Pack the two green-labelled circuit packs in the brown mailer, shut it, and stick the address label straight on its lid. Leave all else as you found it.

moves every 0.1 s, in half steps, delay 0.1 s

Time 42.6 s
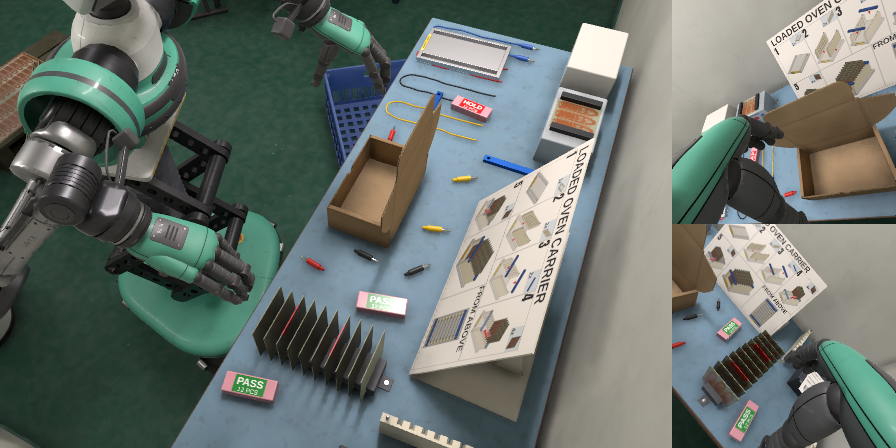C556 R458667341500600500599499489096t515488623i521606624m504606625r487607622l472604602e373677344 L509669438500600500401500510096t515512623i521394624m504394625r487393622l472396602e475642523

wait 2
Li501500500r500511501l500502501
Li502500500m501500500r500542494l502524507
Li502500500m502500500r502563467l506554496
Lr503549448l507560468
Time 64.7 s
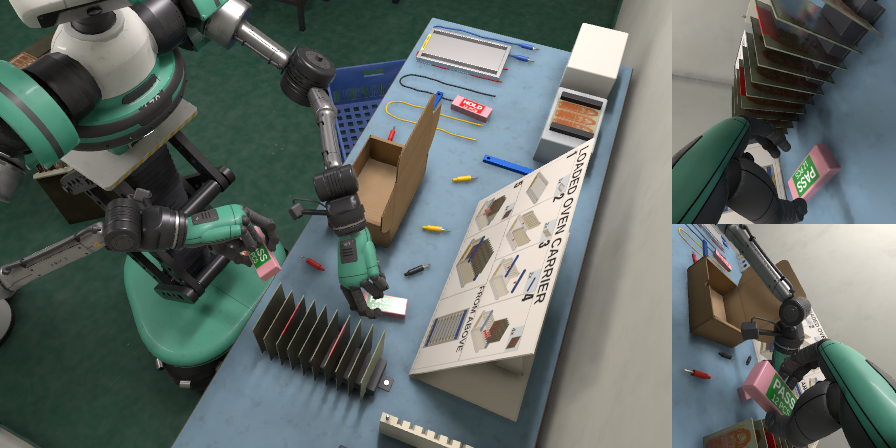C556 R469698370552584485578460548032t515523624i523571625m506569625r490543556l478542551e348689344 L520731366552585490519500598056t515488624i524418625m506417625r490460566l479461560e486696475

Rt499513497m500490495 L500536500
L500524500
L500512502
hold
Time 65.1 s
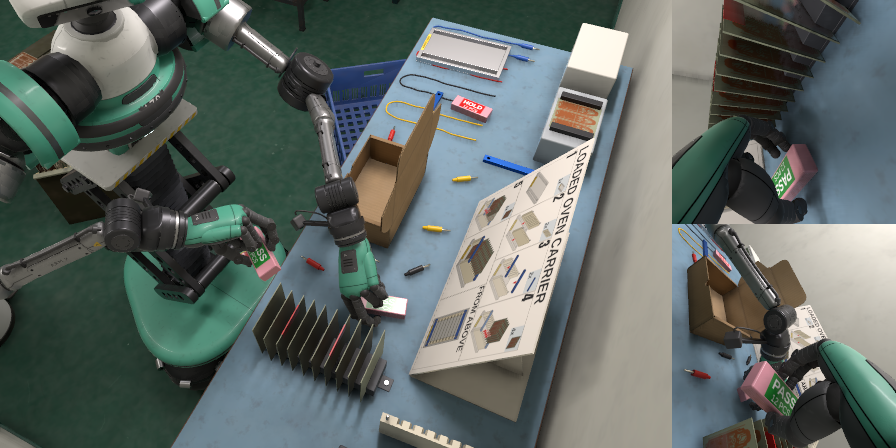C556 R469698370552584485578460548032t515523624i523570625m507569624r490543556l478542551e348689344 L520738366552585490519500598056t515488624i524418625m506417625r490460566l479461560e485699476

hold
L500502500
Lt500497500i500503500m500502500
L500504500t500491500i500508500m500508500
L500506500t500488500i500512500m500512500
Lt500489500i501512500m500511500
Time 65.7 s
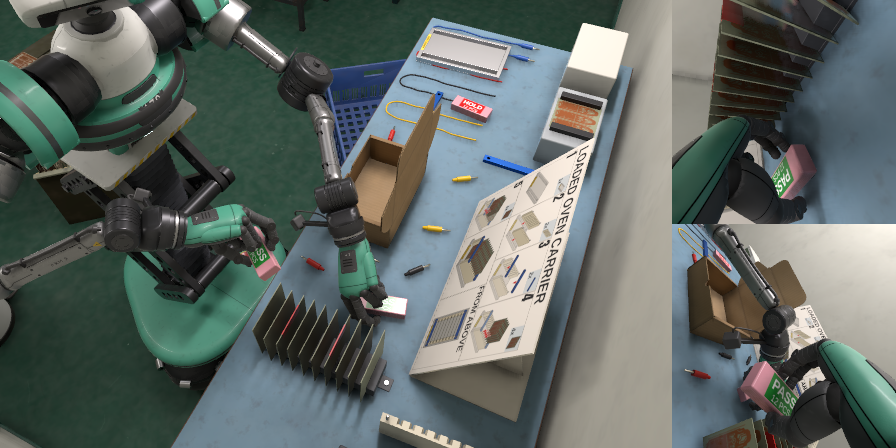C556 R469698370552584485578460548032t515523624i523570625m507569624r490543556l478542551e348689344 L519739365552585489519500598051t515485624i523419625m506420625r490460566l479461560e484700476

Lt500490500i501512500m500511500
Lt500501500i501500500m500499500
Lt500496499i500500499m500501499r500500499l500500499
Lt501490497i500502499m500504498r500500497l500500497
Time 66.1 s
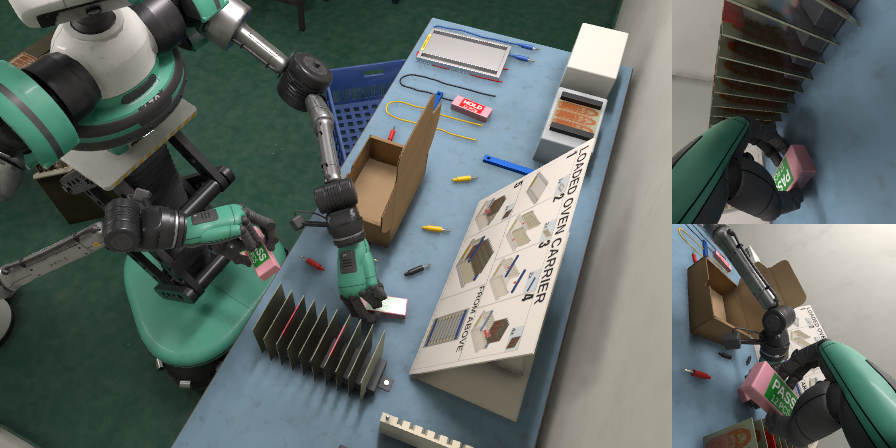C556 R469698370552584485578460548032t515523624i523570625m507569624r490543556l478542551e348689344 L519738365552584489519501598034t515478625i523429626m506429626r490460566l479461560e484700476

L502508502t501488497i500504499m500506498l501500497
Li500505499r500500497
Lt500489498i500508499m500509498r500500497l501499498
Lr500500497l500500498
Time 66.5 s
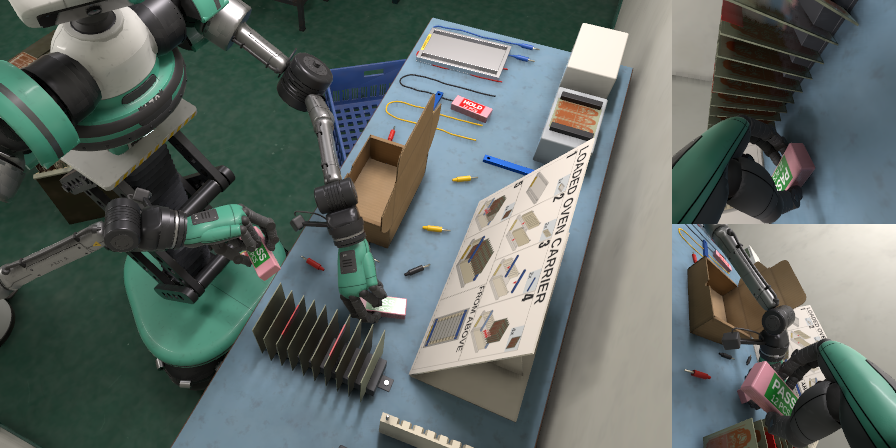C556 R469698370552584485578460548032t515523624i523570625m507569624r490543556l478542551e348689344 L519739365552584489519501598032t516475624i523428625m506429625r490460563l479460557e484700476

L502502502r500500497l500500498
L502486502t501488497i500506499r500500497l500500498e508486502
L502460502
L502426500t500487497r500499498l500499498
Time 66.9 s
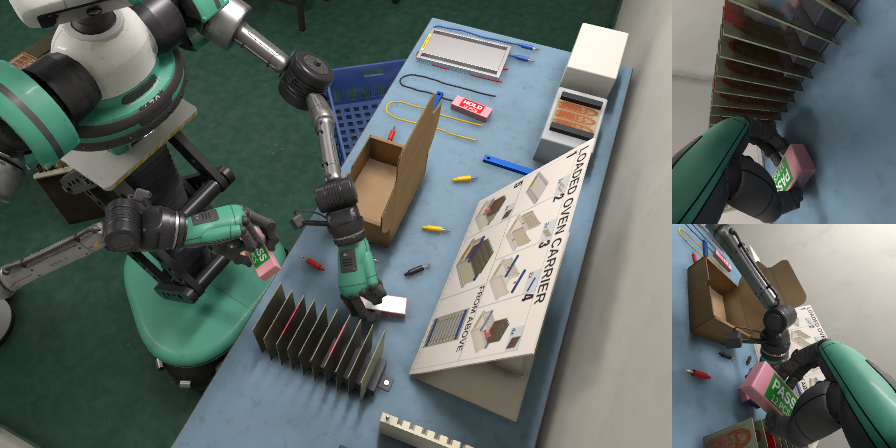C556 R469698370552584485578460548032t515523624i523570625m507569624r490543556l478542551e348689344 L520737366552585490519500598032t516476624i523429625m506430625r490460559l479460554e485699476

L500404502t500489498i500504500m500506498l500499498
L498392502t500488497i500505499r500499498
L496390501t500487497m500507497r500499499l500499499
L492394511498500502500l500499499
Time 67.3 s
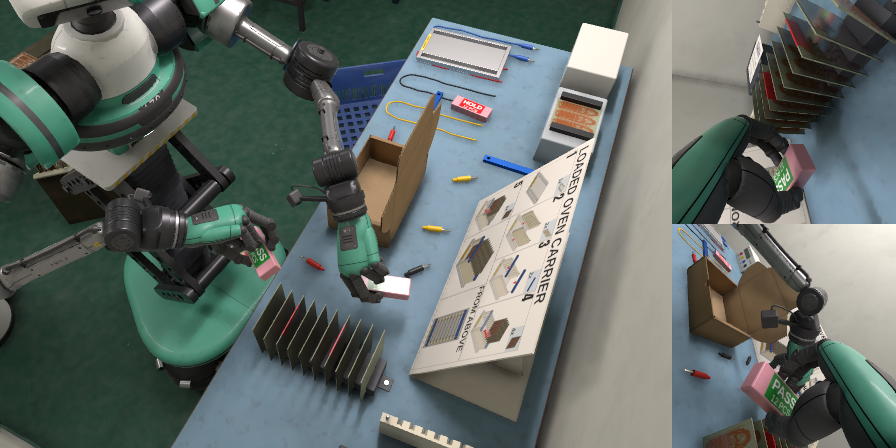C556 R469698370552584485578460549032t515523624i523570625m507569624r490543556l478542551e348689344 L520717366552585490519500598032t516476624i524429625m506430625r490459557l478459552e488692475

L487398526i499505499r499499499
L477406544495500503500
L470414559493500505500
L469428573491498506500e524494564
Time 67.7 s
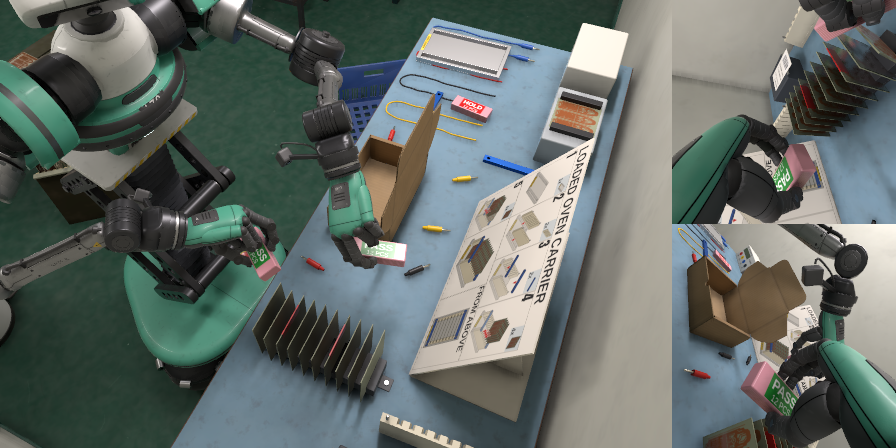C556 R469698369552584485578460548032t515523624i523570625m507569624r490543556l478542551e348689344 L516697372551585487519503598032t516476624i523429625m507430625r490458556l478458551e491685478

L473440584486498507500
Rt500514497m499491497 L480458598484498509500
L487476605482500511500
L490492610481500513500
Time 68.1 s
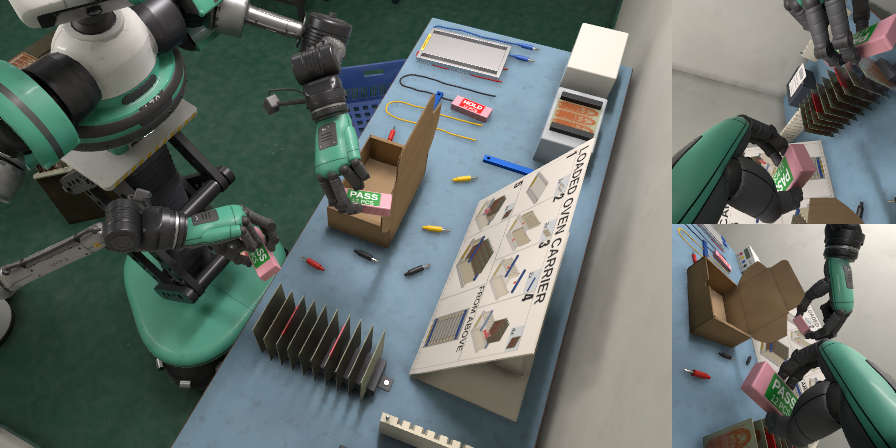C556 R469698369552584485578460548032t515523624i523570625m506569624r490543556l478542551e348689344 L510685390547586478518515597032t516476624i523429625m507430625r490458556l478458551e496686494

L494504611481498513500
L495522607481498513500
L496538601481498513500
L495550585486500509500e450500635
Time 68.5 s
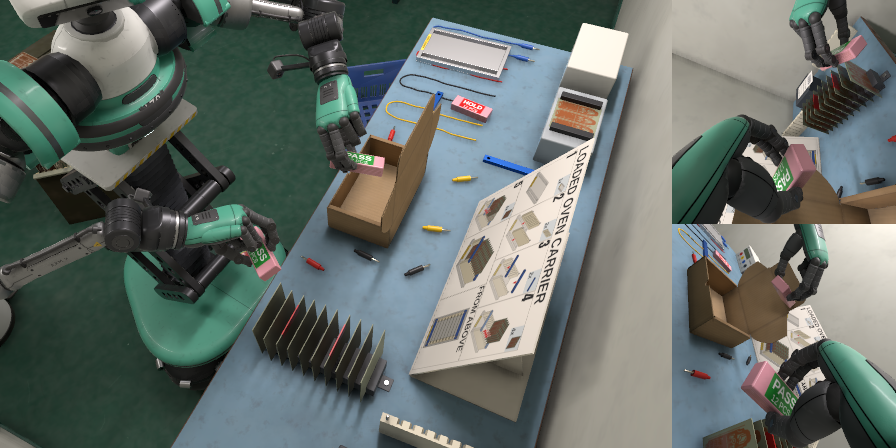C556 R469698370552584485578460548032t515523624i523570625m506569624r490543556l478542551e348689344 L508687412540585466515531594032t516476624i523429625m507430625r490458556l478458551e492693520

L496554569488500508500
L497544546
L496528528497500504500
L500512512
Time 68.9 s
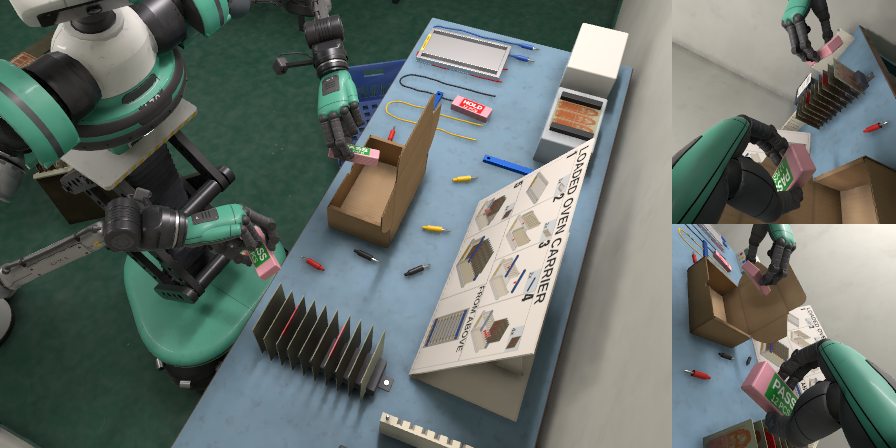C556 R469698370552584485578460549032t515523624i523570625m506569624r490543556l478542551e347689345 L507697425536584459514538591032t516476624i523429625m507430625r490458556l478458551e483691544

hold
hold
hold
hold
B497506505
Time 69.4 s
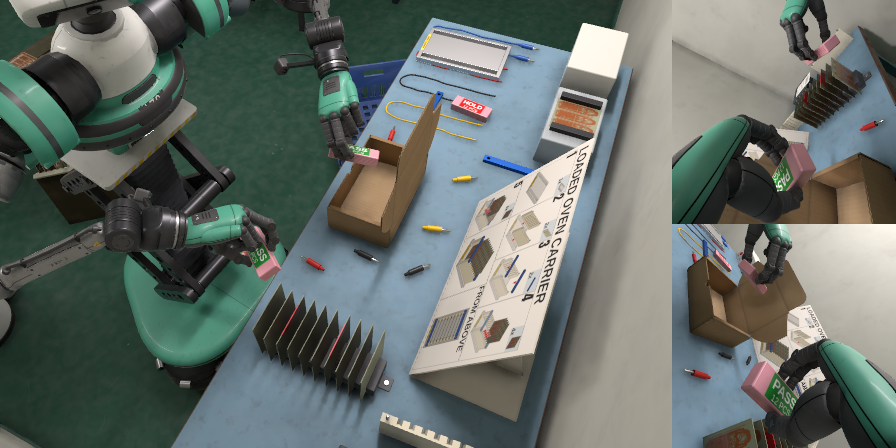C556 R469698370552584485578460548032t515523624i523570625m506569624r490543556l478542551e348689345 L507698426535584459514539591032t516476624i523429625m506430625r490458556l478458551e481690546

B491515513
B485525522
B480532528
B478537532
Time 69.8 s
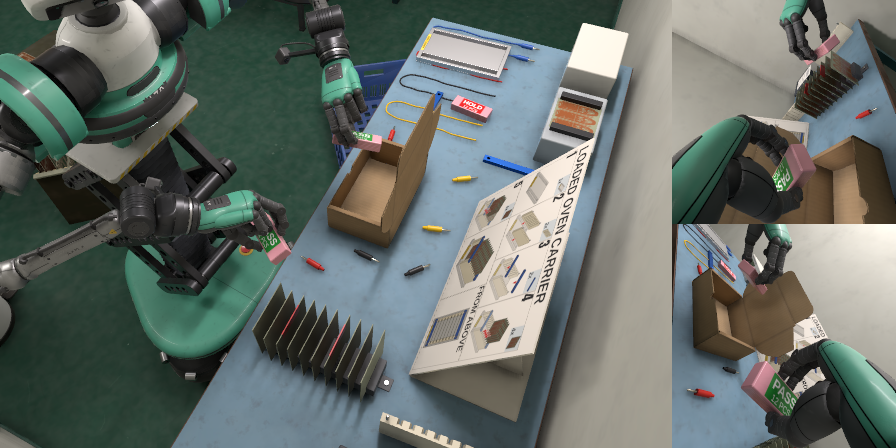C556 R474698381553584488576460552032t515523624i523570625m506569624r490543556l478542551e352689350 L509698439537584461509538592032t516476624i523429625m507430625r490458556l478458551e479690556

L499498504498500500500 B478537532
B481532529
B485525523
B490516515
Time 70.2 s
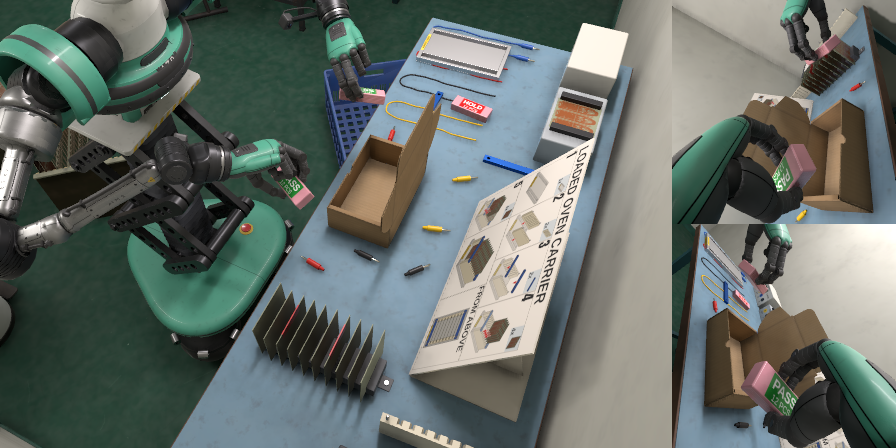C556 R481698408553584492571461559032t515523624i523570625m506569624r490543556l478542551e363689365 L512698469541584464501539592032t516476624i523429625m506430625r490458556l478458551e470690582

hold
hold
hold
hold
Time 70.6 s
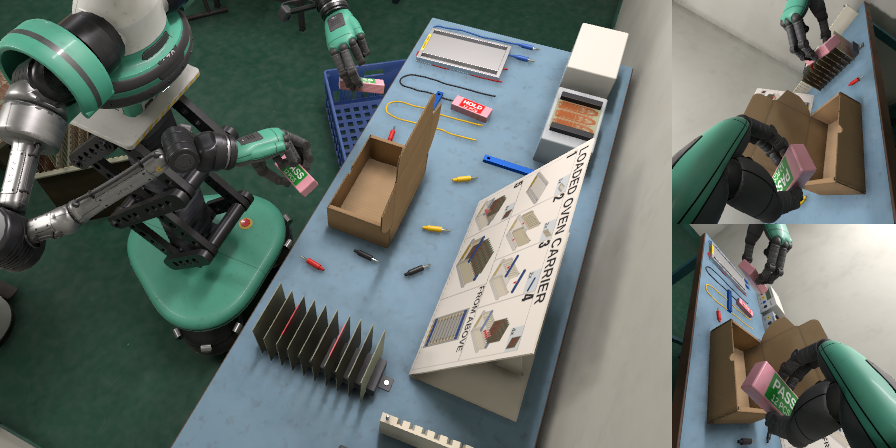C556 R482698412554584493570460560032t515523624i523570625m506569624r490543556l478542551e366689369 L511698473541584465500539592032t516476624i523429625m507430625r490458556l478458551e467690589

hold
hold
hold
hold
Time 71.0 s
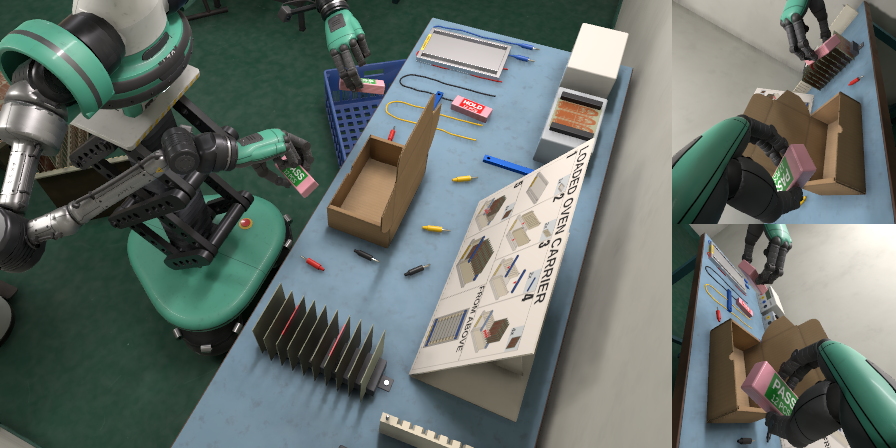C556 R482698412554584493570460560032t515523624i523570625m506569624r490543556l478542551e366689369 L511698473541584465500539592032t516476624i523429625m507430625r490458556l478458551e467690589

R520506504495492505500
R540510514488480510500
R566516526480468516500
R583522533473460521500
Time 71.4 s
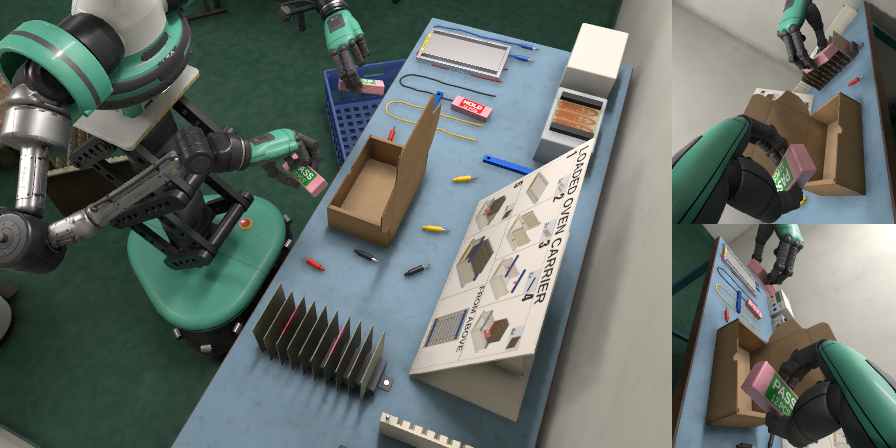C556 R488700414550586493565467568032t515523624i523570625m506569624r490543556l478542551e373692370 L511698473541584465500539592032t516476624i523429625m507430625r490458556l478458551e467690589

R589524536471456521500
R585524534473458521500
R578526528478466518500
R571532521483474513500
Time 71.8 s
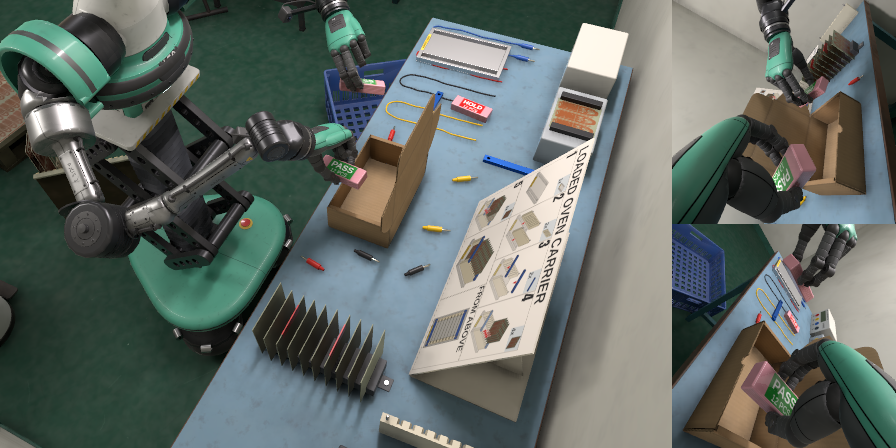C556 R506705421538592489544492589032t515523624i523570625m506569624r490543556l478542551e403694377 L511698473541584465499539592032t516476624i523429625m507430625r490458556l478458551e467690589

R564546507491486506500
R555556499496494501500
R538566493
R522572494
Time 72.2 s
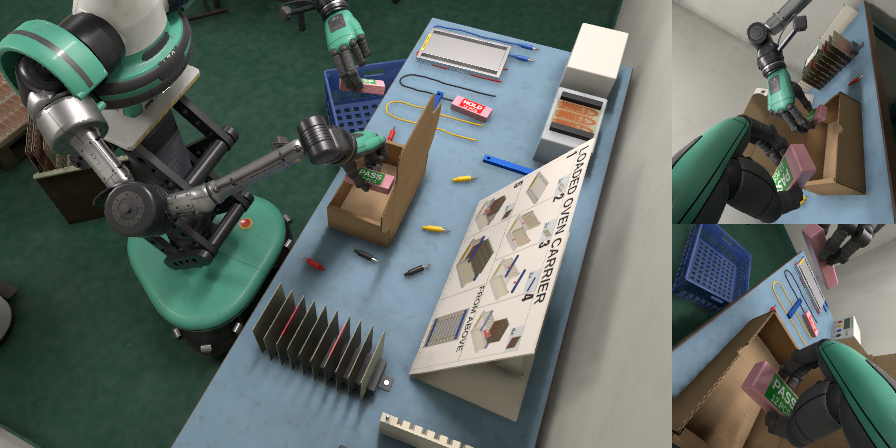C556 R519716423535593487535500594032t515523624i523570625m506569624r490543556l478542551e418692387 L511698473541584465499539592032t516476624i523429625m506430625r490458556l478458551e467690589

R509574494
R505568497
R502556498
R500542500
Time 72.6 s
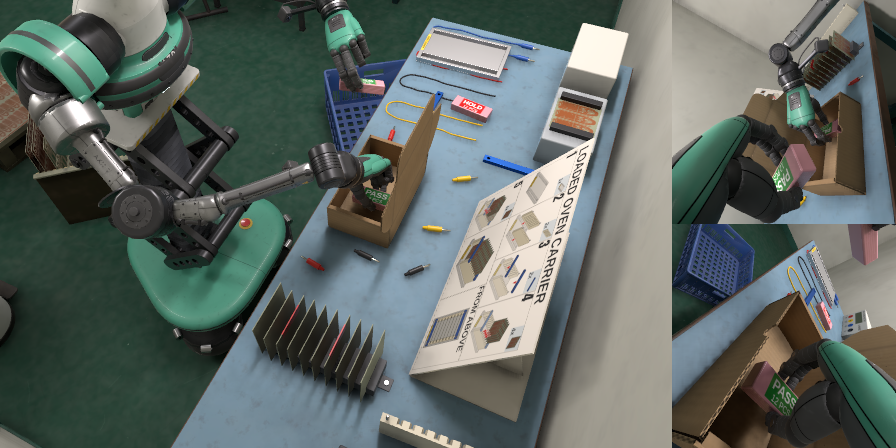C556 R521731422535593487535500594032t515523624i523570625m506569624r490543556l478542551e418698390 L511698473541584465500539592032t516476624i523429625m506430625r490458556l478458551e467690589

R498530500
R498522500
R500512500
hold
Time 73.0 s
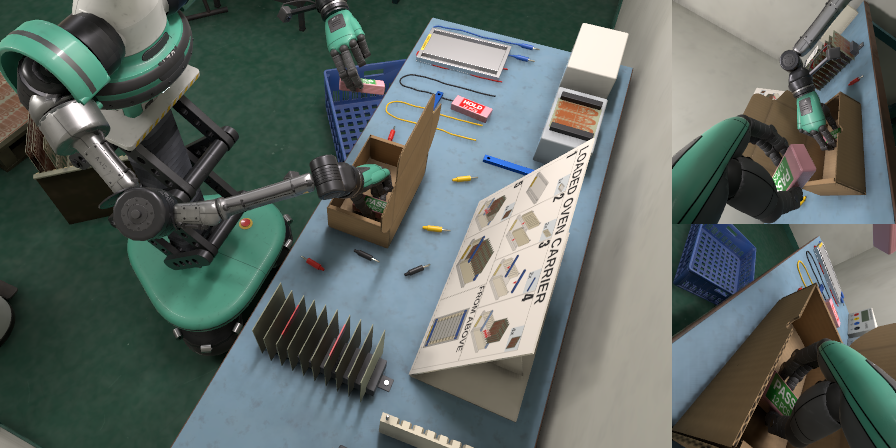C556 R521737422536593487536499593032t515523624i523570625m506569624r490543556l478542551e417701391 L511698473541584465500539592032t516476624i523429625m507430625r490458556l478458551e467690589

hold
hold
R498506498t499507499i500499500m500496499
Rt499500500i501500500m500499500
Rt500499500i500501500m500501500
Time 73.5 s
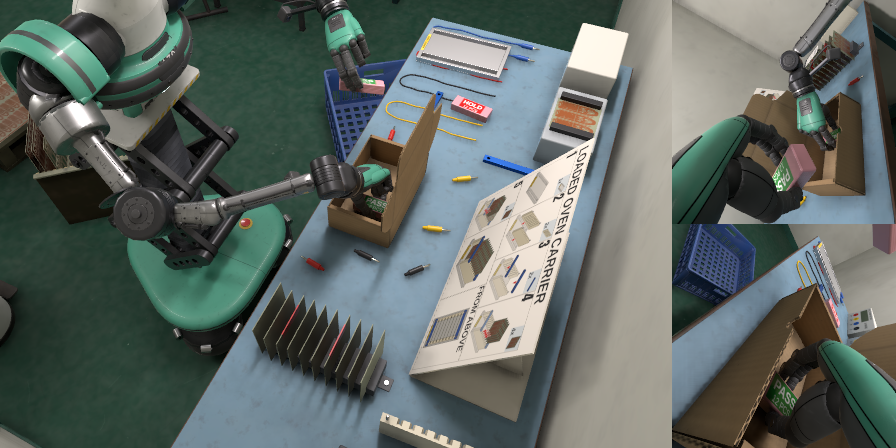C556 R521737422536592487536499593032t515523624i523570625m506569625r490543556l478542551e417701391 L511698473541584465500539592032t516476624i523429625m506430625r490458556l478458551e467690589

R498500498t500499500i500502500m500502500
R498482498t501499500i500503501m500502500
R498458500t500498500i500504501m500503500
R498428502t500497500i500503500m500503500e505470485
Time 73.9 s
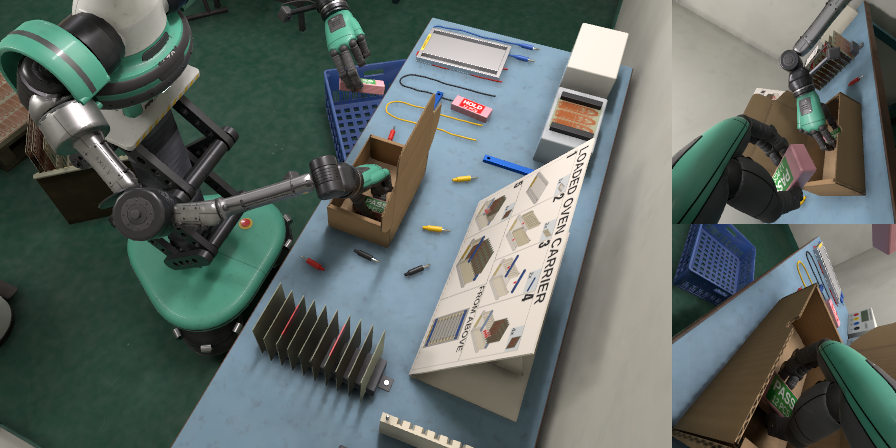C556 R521736422536593487536499593036t515521624i523572625m506571625r490543556l478542551e417701391 L511698473541584465500539592032t516476624i523429625m507430625r490458556l478458551e467690589

R494412501500502500500t500497500m500503500r500498504l500499501e507464483
R487410493506510501500i501502500m500503500r500499503l501498505e500468482
R482416486512520502500r500498506l500499504 L500500498
R478434479516528503500r500500504l500499502 L504506482507508495500
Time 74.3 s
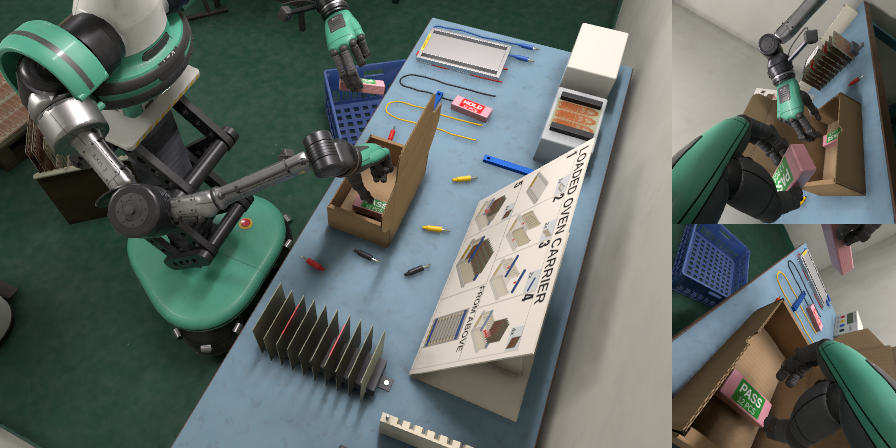C556 R520719421535593487538498592043t515518624i523575625m506575625r490542559l478540553e418694387 L511698473541584465500539592032t516476624i523429625m507430625r490458556l478458551e467690589

R475452474519534506500r500500504l500500502 L508512461514516491500
R468458465523542507500r500500502 L513520435521526486500
R464452458529552508500r500500502 L517526418528532483500
R460448455531558508500r500500502l500500502 L514528409532536482500
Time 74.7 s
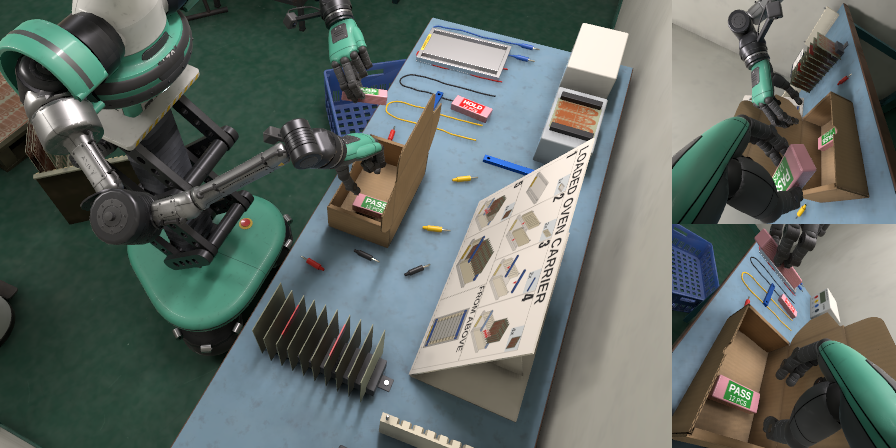C556 R514707416529595492560488579044t515517624i524576626m506576625r490541564l478540557e412693382 L513701466543585468512530595032t516476624i523429625m506430625r490458556l478458551e474695579

R462450456533558509500 L514528411530534482500
R476456458533558507500r500499501 L518532420524530482500
R489464461533558509500r500499501l501500501 L526538432519522487500
R505470464533558509500 L533548446509512494500
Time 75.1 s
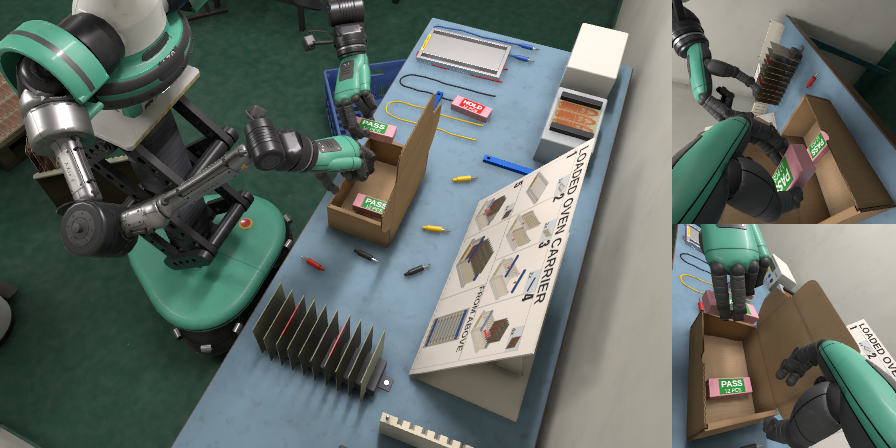C556 R507697407523597504587478543044t515517624i524576626m506576625r490541566l478540558e402692376 L517707448546585476537506593032t516476624i523429625m507430625r490458556l478458551e484696555

R515476464533558509500 L535558458503504496500
R525484466533558507500l500499501e510492500 L528566475
R533488468533558507500 L516570489
R539490469533558507500 L509572496
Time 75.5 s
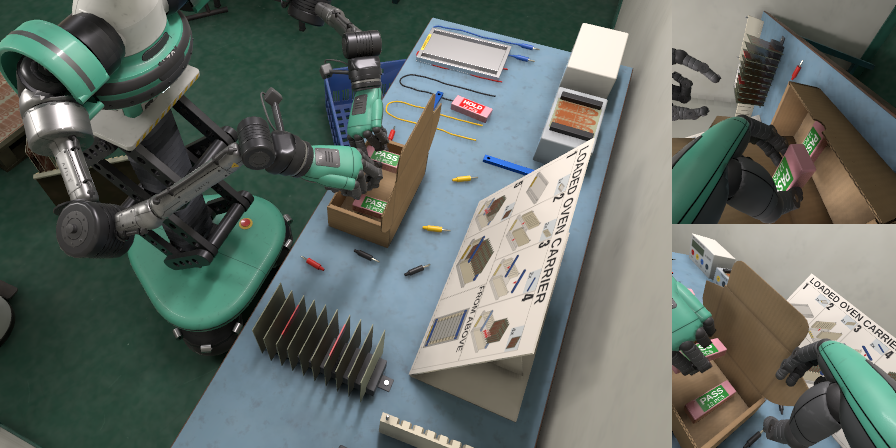C556 R510692400522596519598478498044t515517624i524576626m506576625r490540566l479539559e402691375 L524719438548585478543500590032t516476624i523429625m507430625r490458556l478458551e485698544

R543490470533558509500 L506566499
R543494470533558509500 L504554501
R540496473529554506500 L502540500
R531496480522542504500 L500528500
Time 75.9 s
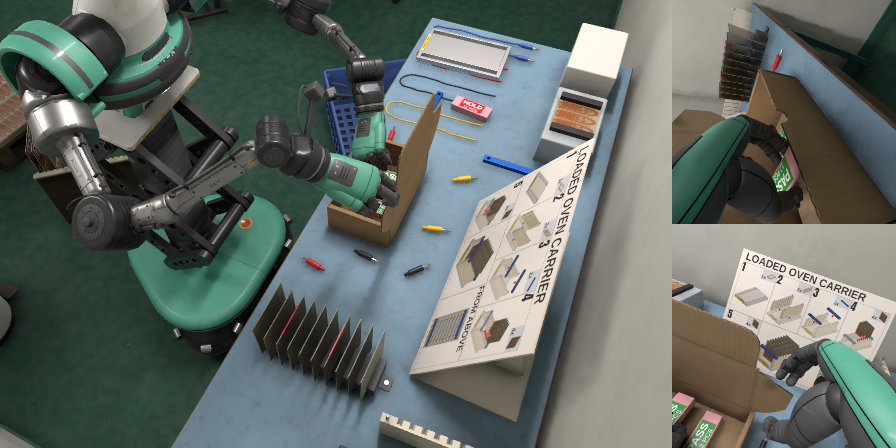C556 R519690394527591533588491454044t515517624i524576626m506576625r490540566l479539560e409689379 L525733437548585477543500590032t516476624i523429625m507430625r490458556l478458551e482703544

R519496487516528503500 L498522500
R509498494
L500502502
L500500502
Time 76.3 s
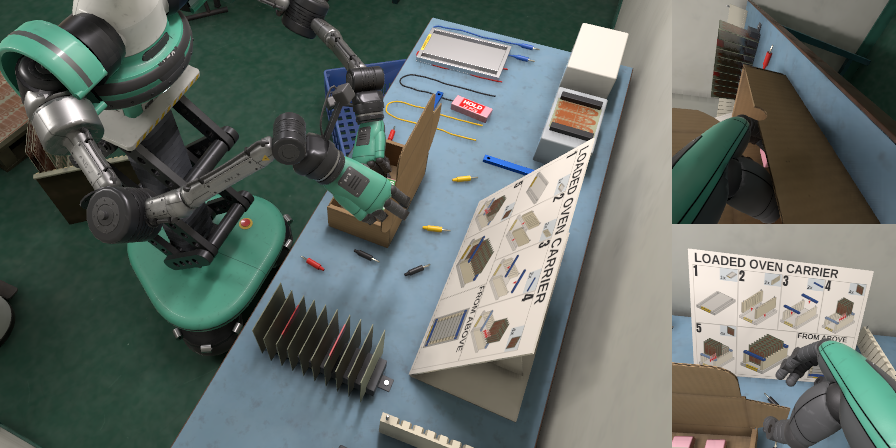C556 R524690391532587538576500435044t515517624i524576626m506576625r490540566l479539560e414688381 L525738437548585477543500590032t516476624i523430625m507430625r490458556l478458551e481705544

hold
hold
Rt500505500i500494500m500496500 L500502500t501493499i500502500m500504499r500499500
L500504500t500499500i500501500m500501500r500499500
Rt500505500i500494500m500496501 L500502500t500501500i500499500m500499500r500501500
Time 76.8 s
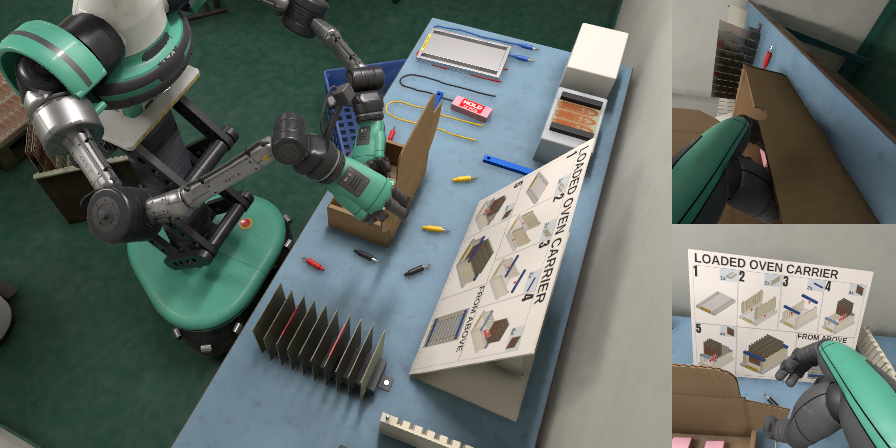C556 R524690391532587537576500435039t515520624i524573626m506574625r490540566l479539560e414688381 L525738437548585477543500590032t516477624i523429625m507430625r490458556l478458551e481705545

Rt500501500i500498500m500500501 L500498500t500501500i500498500m500498500r500501500
Rt500505499i500496499m500498499r500500499l500500499 L500478502t500501500i500497500m500498500
Rt500502500i500500499m500497500r499500500 L498454502t500502500i500497500m500497500
Rt500503499i500499499m500497499r500500499 L496426501t500504500i500497500m500497500
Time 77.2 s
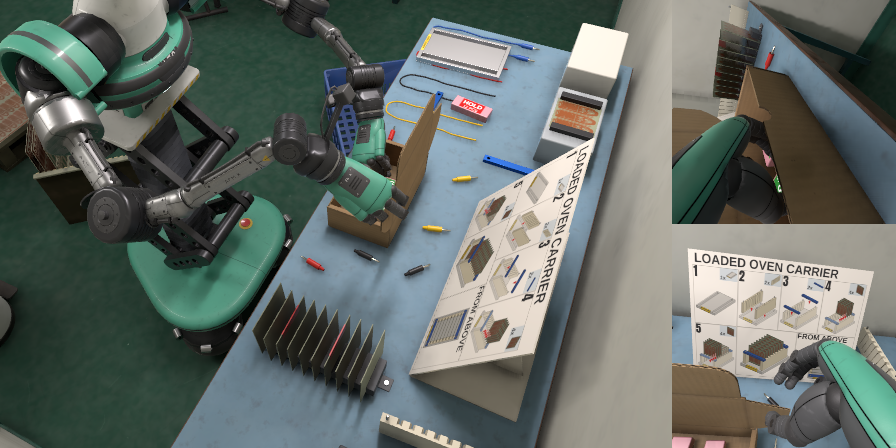C556 R524690391532587537576500435030t515524624i524568625m506571625r490540566l478539559e414688381 L525735438548585477542500591037t516479624i523427625m507428625r490459556l478458551e481705545

Rt500507499i500497500m500496499r500501498l501501498 L496410501500498502500m500497500r500502503l500501501
Rt500499500i500501501m501500500r500500501l501500501 L495402503497490505500r500501506l501502505
Rm500501501r500500501l500500501 L493406503492480509500r500501505l500501504
L492416500489468512500l501501505
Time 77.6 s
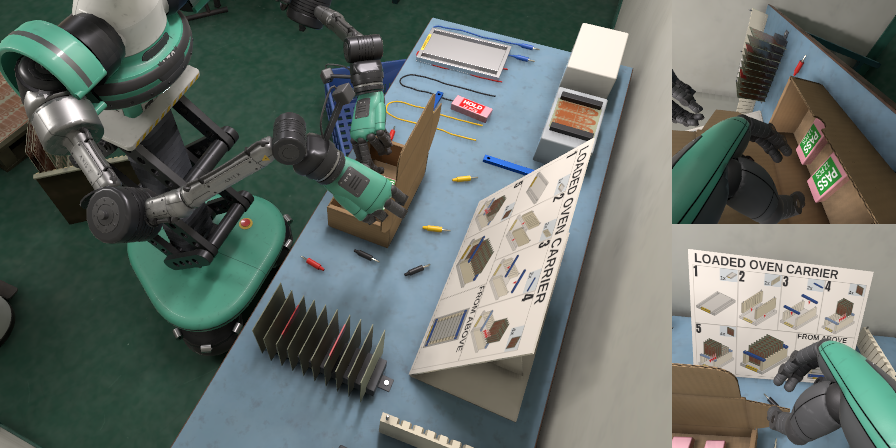C556 R524690391532587537576500435026t515527624i524568625m507569625r490540566l479539559e414688381 L525717438547585478538503593043t515482624i523425625m507424625r490460560l478460554e484699544

L492424498487460516500r500499504l501501504
L492420498482452519500
L490410498479444522500i500499500r500500502l500500502
L490404498477440524500r500500502l500500501e510474480
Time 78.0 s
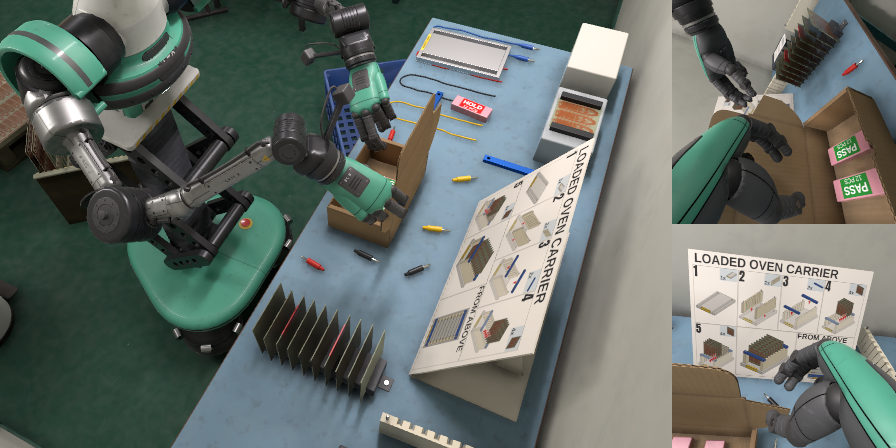C556 R524690391532587537576500435030t515524624i524569626m506570625r490540566l478539560e414688381 L523700438543589482506517598043t516482624i523424625m507424625r490459565l479461559e486696543

L495406497477440524500
L504416489477440522500r500500501
L518430481478438520500
L537444469478436516500
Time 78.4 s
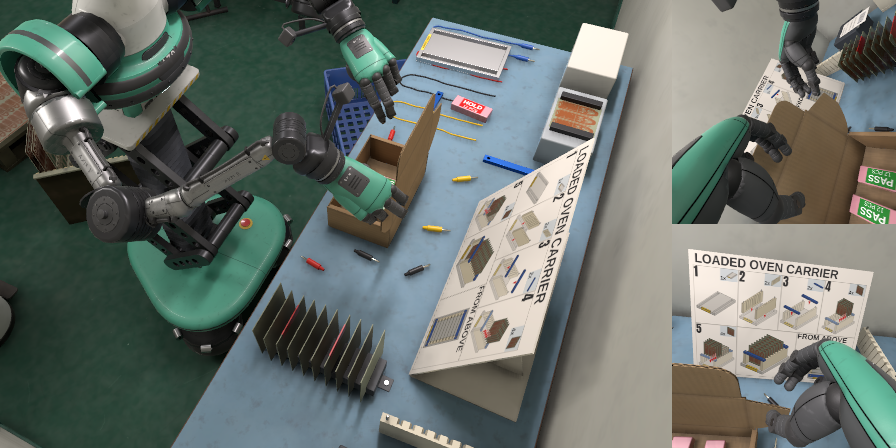C556 R524690391532587537576500435030t515524624i524569626m506570625r490540566l478539560e414688382 L523681436535592484461530587044t516482624i523424625m507424625r490460566l479461559e488690537

L551458461477436514500
L558470455477440512500
L558478455480444510500
L546486466486458507500
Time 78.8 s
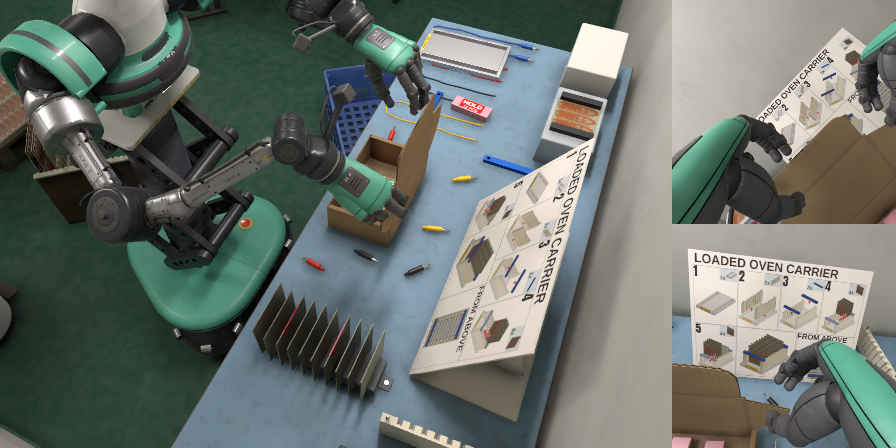C556 R524690391532587537576500435030t515524624i524569626m506570626r490540566l478539560e414688382 L534672428533593484425536555044t516482624i523424625m507424625r490460566l479461559e488684522

L529492479491474504500
L514498491496486501500
hold
hold
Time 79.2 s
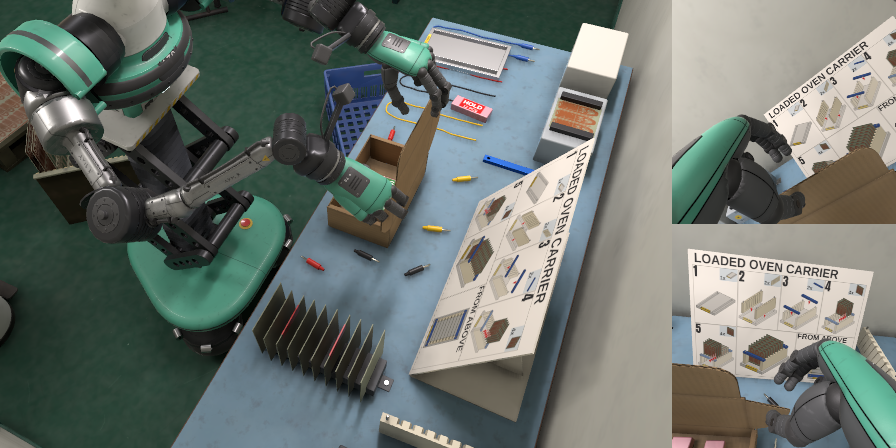C556 R524690391532587537576500435030t515524624i524569626m506570625r490540566l478539560e414688381 L539671424533593484415537538044t516482624i523424625m507424625r490460566l479461559e486680513

hold
L498514500500502498500t499495500i500504500m500505500
L498526502501502496500
L498528502499500496500t500495500i500504500m500505500
